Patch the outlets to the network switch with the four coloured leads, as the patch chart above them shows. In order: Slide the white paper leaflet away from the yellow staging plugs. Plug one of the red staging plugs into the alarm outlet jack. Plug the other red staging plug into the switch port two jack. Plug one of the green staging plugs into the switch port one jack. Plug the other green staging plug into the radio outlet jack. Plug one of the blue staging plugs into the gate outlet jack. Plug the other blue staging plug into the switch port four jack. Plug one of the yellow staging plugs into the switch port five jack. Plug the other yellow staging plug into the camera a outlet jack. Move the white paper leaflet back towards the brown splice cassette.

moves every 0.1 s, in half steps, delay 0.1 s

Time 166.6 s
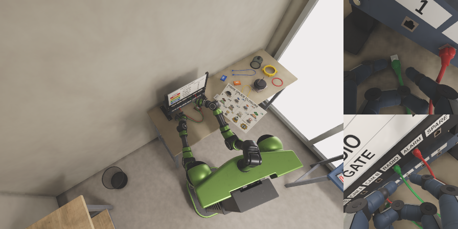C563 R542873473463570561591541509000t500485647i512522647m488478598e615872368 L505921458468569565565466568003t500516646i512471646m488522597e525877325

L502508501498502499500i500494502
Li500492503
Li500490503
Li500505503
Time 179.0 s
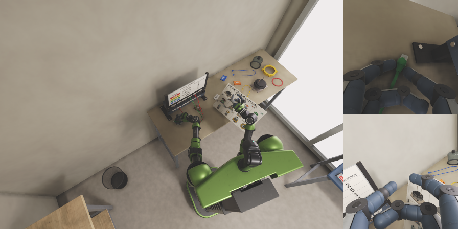C563 R621829453493516599597525503000t500486647i512522647m488478598e636884336 L498922443428569501469466589000t500512645i512490644m488522597e536867344

Li500511493
Lt500501501
hold
hold
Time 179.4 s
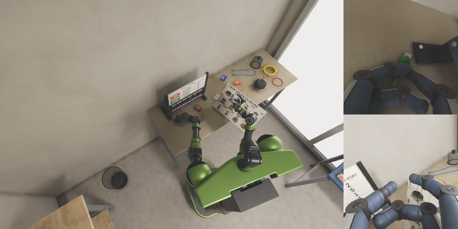C563 R621828453493516599597524503000t500486647i512522647m488478598e636884336 L498922443428569501469466589000t500513646i512505635m488522597e536867343

Lt500499499
hold
Lt500498499
Lt500499500
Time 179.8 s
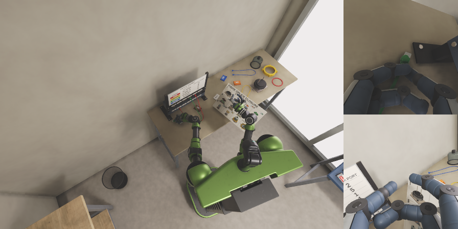C563 R621828453493516599597524503000t500486647i512522647m488478598e636884336 L498922443428569501469466589000t500513646i512506635m488522597e536867343

hold
hold
Lt500491498
hold
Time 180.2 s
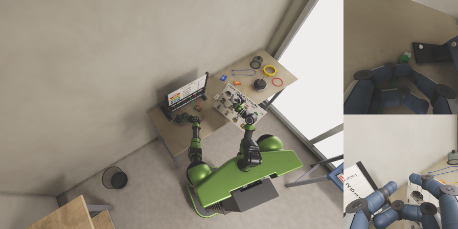C563 R621828453493516599597524503000t500486647i512522647m488478598e636884336 L498922443428569502469466589000t500513646i512506635m488522597e536867343

Lt500490497
Lt500486494
Lt500482491
Lt500480489
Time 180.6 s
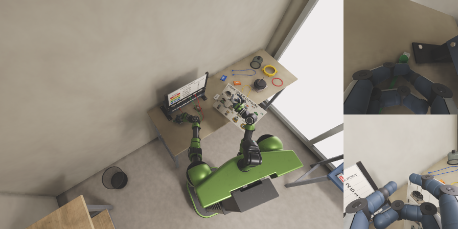C563 R621828453493516599597524503000t500486647i512522647m488478598e636884336 L498922444428569502469466589000t500507645i512504635m488522597e536867343

Lt500487493
Lt500496498
Lt500501500
hold
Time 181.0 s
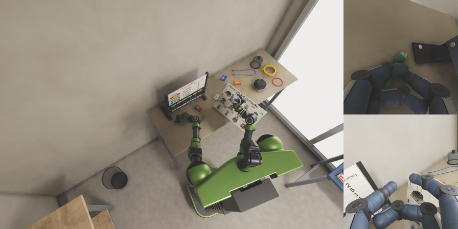C563 R621828453493516599597524503000t500486647i512522647m488478598e636884336 L498922443428569502469466589000t500504643i512502636m488521597e536867343

hold
Lt500499500
hold
Lt500507502i500492508
Lt500508502i500475511
Lt500508502
Lt500504501
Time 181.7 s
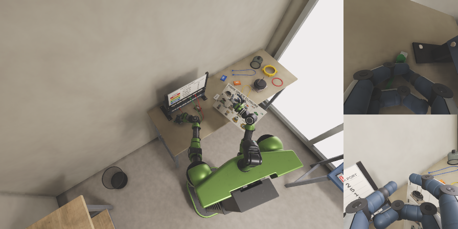C563 R621828453493516599597524503000t500486647i512522647m488478598e636884336 L498922443428569502469466589000t500510645i512500640m488522597e536867343

Li500472507
Lt500499499i500471506
Li500470505
Lt500499500i500470503
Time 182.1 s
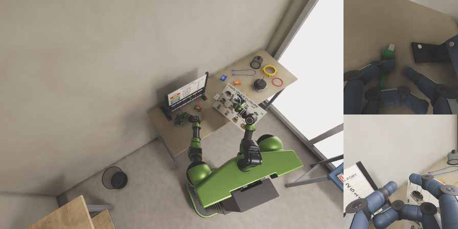C563 R621828453493516599597525503000t500486647i512522647m488478598e636884336 L498921444428569502470466589000t500514646i512482645m488522597e536867344

hold
Li500476503
Li500481503
Li500487504
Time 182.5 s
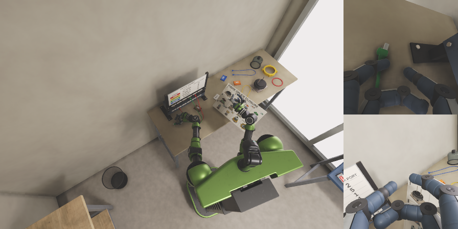C563 R621828453493516599597525503000t500486647i512522647m488478598e636884336 L498921444428569502470466589000t500513646i512474647m488522597e536867344

Li500491504
Li500495504
Li500498502
L495510496i500499501
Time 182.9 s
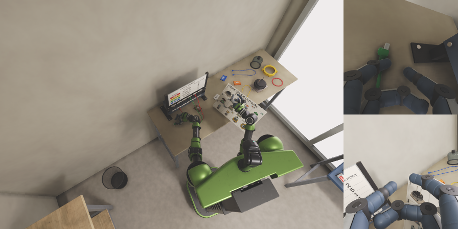C563 R621828453493515599597525503000t500486647i512522647m488478598e636884336 L499921444428569501470467589000t500513646i512477649m488522597e536867344

L496508500i500500499
L495508506i500499497
L495506511i500499496
L494504513
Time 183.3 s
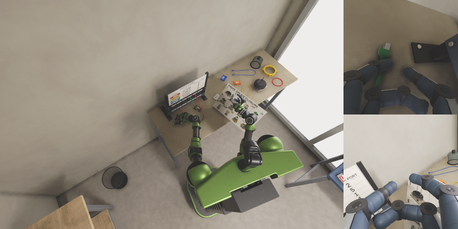C563 R621828453493515599597524503000t500486647i512522647m488478598e636884337 L498921444428569501469467589000t500513646i512480646m488522597e536866345

L497502512i500498501
L497500510i500499502
Li500499503
Li500500502
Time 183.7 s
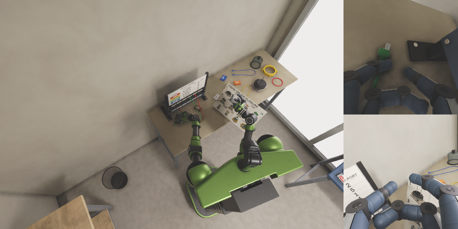C563 R621828453493516599597525503000t500486647i512522647m488478598e636884337 L498921447428569501469467589000t500513646i512479645m488522597e536864347

hold
hold
L496498498
L498490499501500498500
L500480496501496498500
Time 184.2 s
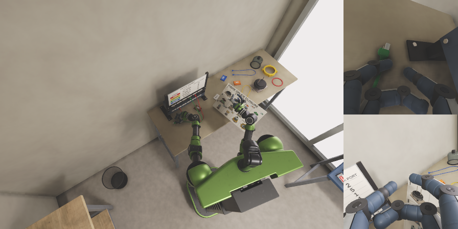C563 R621828453493516599597525503000t500486647i512522647m488478598e636884337 L498921447428569501469467589000t500513646i512479646m488522597e536864348

L505472489500492500500
L518472477502484501500
L526474468502476501500
L526480468502474501500
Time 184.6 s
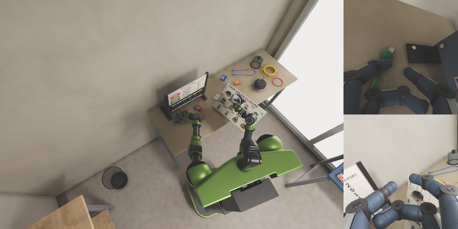C563 R621829454493516599597524503000t500486647i512522647m488478598e636884337 L499918445428570498465467588000t500513646i512479647m488522597e537864347

L520486476500478500500
L511494486
L504496491
L500498496500498500500
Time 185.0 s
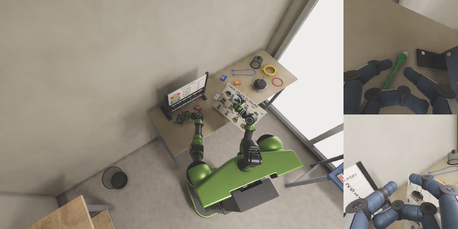C563 R621828453493516599597525503000t500486647i512522647m488478598e636884336 L503915441429570489454466582000t500513646i512479647m488522597e539863349

hold
hold
hold
L499498497
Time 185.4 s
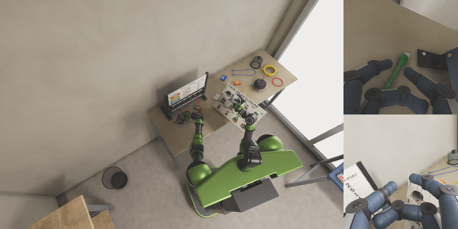C563 R621828453493516599597524503000t500486647i512522647m488478598e636884336 L503915441429570488453466582000t500513646i512479647m488522597e539862349

hold
hold
hold
hold
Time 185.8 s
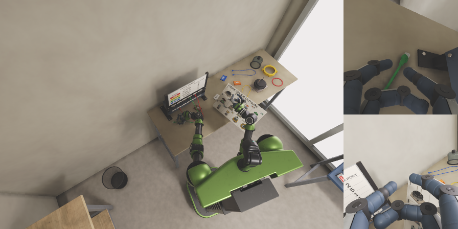C563 R621828453493516599597524503000t500486647i512522647m488478598e636884336 L503915441429570488453466582000t500513646i512479647m488522597e539862349

hold
L493502497504504500500
L486506498509508500500
L475512497515514501500
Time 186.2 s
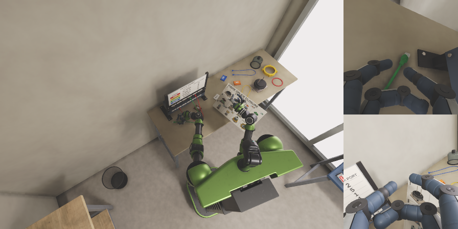C563 R621829453493516599597524503000t500486647i512522647m488478598e636884336 L503915441429570489454466582000t500513646i512479647m488522597e539863349

L468514498519520502500
L467518495517520502500
L473518496514516502500
L481516498
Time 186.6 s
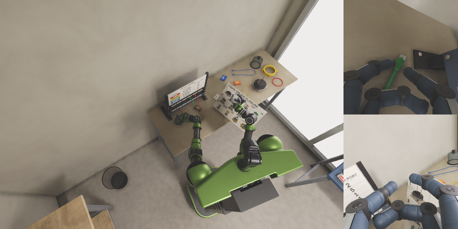C563 R621828453493516599597524503000t500486647i512522647m488478598e636884336 L498918441428569503462458582000t500513646i512479647m488522597e536869340

L487514498
L495512497
L496508498
L499504497
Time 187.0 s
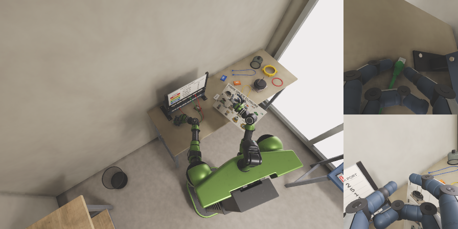C563 R621828453493516599597524503000t500486647i512522647m488478598e636884336 L496921441428569508466455582000t500513646i512479647m488522597e535871338

hold
Li500497501
Li500495501
Li500494502
Li500493502
L497504496i500492502
L495504497i500491502
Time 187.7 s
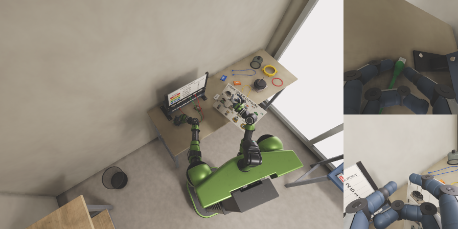C563 R621828453493516599597524503000t500486647i512522647m488478598e636884336 L496921441428569508466455582000t500513646i512479646m488522597e535870338

L493504497
L491506496i500491502
hold
L494506495i500492503
hold
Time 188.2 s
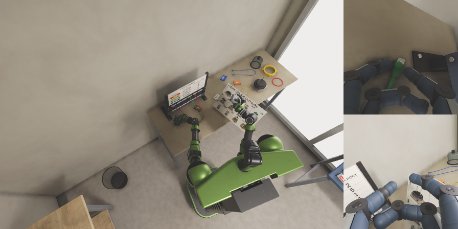C563 R621828453493516599597525503000t500486647i512522647m488478598e636884336 L495921441428569508466455582000t500513646i512478646m488522597e535870338

Li500493503
hold
Li500505501
Li500519496
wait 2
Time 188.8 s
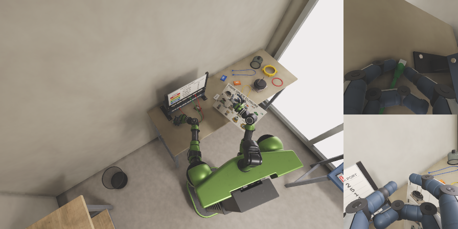C563 R621829453493516599597524503000t500486647i512522647m488478598e636884337 L495921441428569508466455582000t500513646i512487647m488522597e535870338

Lt500497499i500510497
Lt500494497i500511497
Lt500491496i500512496
Lt500488495i500513496
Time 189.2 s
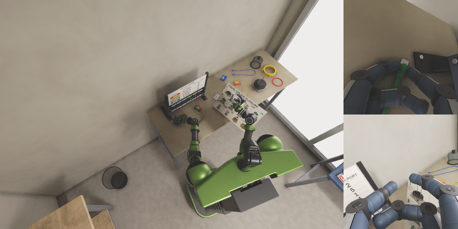C563 R621828453493516599597524503000t500486647i512522647m488478598e636884336 L494922441428569508466455582000t500516647i512491646m488522597e535871338

Lt500486494
Lt500484493i500514495
hold
hold
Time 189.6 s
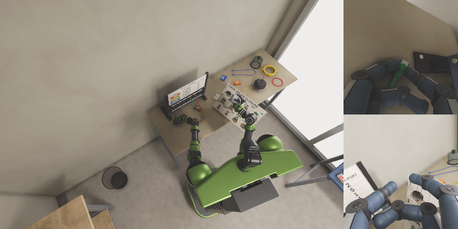C563 R621828453493516599597524503000t500486647i512522647m488478598e636884336 L494922441428569508466455582000t500513645i512490648m488522597e535871338

Lt500490498
Lt500489498
hold
Lt500488496
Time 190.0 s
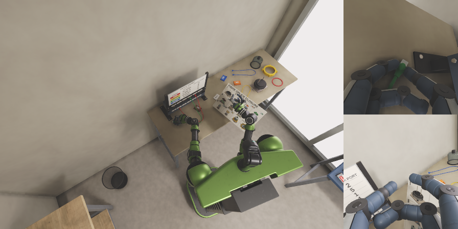C563 R621828453493516599597524503000t500486647i512522647m488478598e636884336 L494921441428569508466455582000t500512646i512489648m488522597e535871338

hold
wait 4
L499494497
L499486497
L499476497504504502500
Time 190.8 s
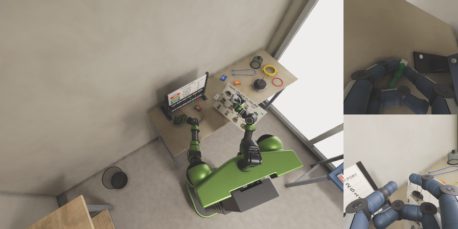C563 R621829453493516599597524503000t500486647i512522647m488478598e636884336 L495921441428569508466455582000t500512647i512489648m488522597e535871338

L499468497507508503500
L498470495513516506500
L499474493520522510500
L500478491523530513500
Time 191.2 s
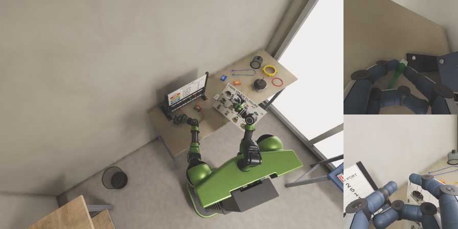C563 R621828453493516599597524503000t500486647i512522647m488478598e636884336 L494916441427566516472450582000t500512647i512489649m488522597e534873334

L500480491522534515500
L500482491519536516500
L502482492517538515500
L503480495515540516500
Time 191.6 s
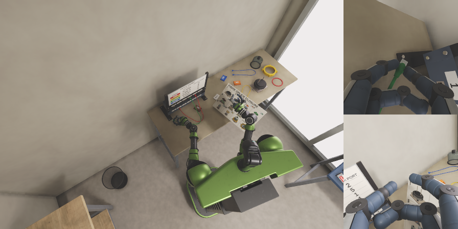C563 R621828453493516599597524503000t500486647i512522647m488478598e636884336 L495913440427557539493438578000t500512647i512489649m488522597e533879321

L504480495510542516500
R499498497 L505480498506542516500
L508482502499542515500
L511484505495542515500
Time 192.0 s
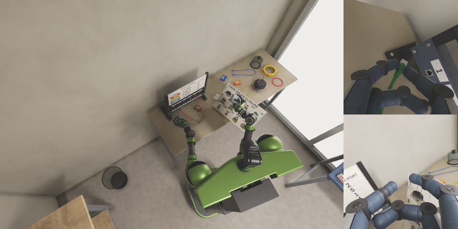C563 R621828453493516599597524503000t500486647i512522647m488478598e636884337 L496909441435547559519434573000t500512647i512489649m488522597e531882310

L512486508490540515500
L514488509491534514500
L510492507489526510500
L505498503488518507500
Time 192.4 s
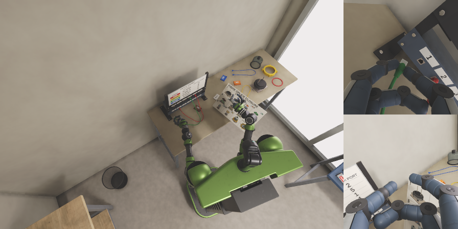C563 R621828453493516599597524503000t500486647i512522647m488478598e636884337 L498907443446545571541441570000t500512647i512489649m488522597e530883306

L506498505488516506500
L511494510483520507500
L514490513477526511500
L515492514471528515500
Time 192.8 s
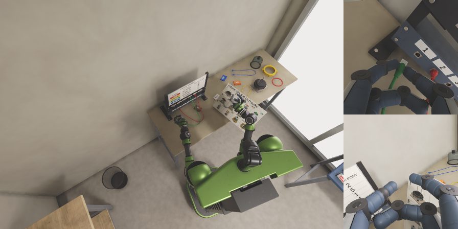C563 R621828453493516599597524503000t500486647i512522647m488478598e636884337 L500907444452549573552449569000t500512647i512489649m488522597e529883306

L515492514468526516500
L515492514466522515500
L515492514464518514500
L512492512470512512500
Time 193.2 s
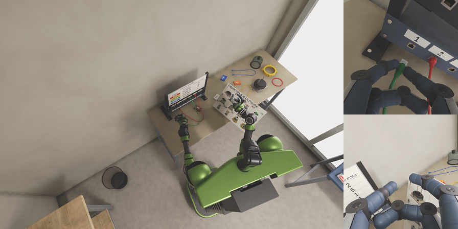C563 R621828453493516599597524503000t500486647i512522647m488478598e636884337 L502906447458558570565466568000t500512647i512489649m488522597e528882310

L507494508478508509500
L505498503487504505500
hold
L501498498
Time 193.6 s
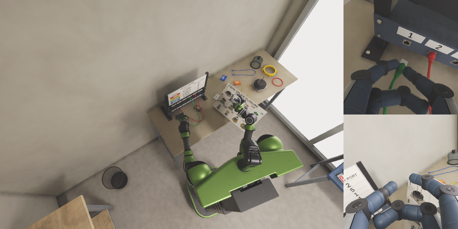C563 R621828454493516599597524503000t500486647i512522647m488478598e636884337 L504906449458566563571481568000t500512647i512489649m488522597e527880316

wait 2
L499498497
L497498496
L495498496 B501498499
L493498492 B501497499
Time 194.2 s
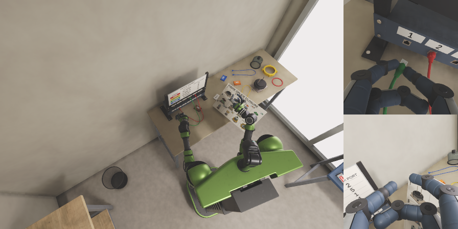C563 R621828453493516599597524503000t500486647i512522647m488478598e636884337 L504906449458566562571481568000t500512647i512489649m488522597e527880317

L491500491 B501496499
L487500489 B501496498
L484498488500498500500 B501495497
L480498486 B502494497
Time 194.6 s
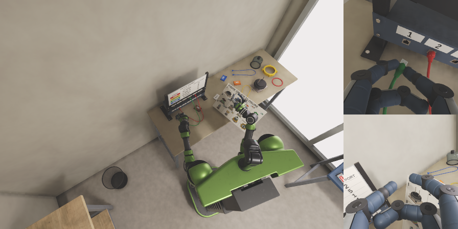C563 R623828454494516599597524502000t500486647i512522647m488478598e637884337 L504906449458566563572481567000t500512647i512489649m488522597e528880317

L478498485 B502493497
L475498483500498500500 B502492497
L474498481 B502491497
L471498477500498500500 B503490496
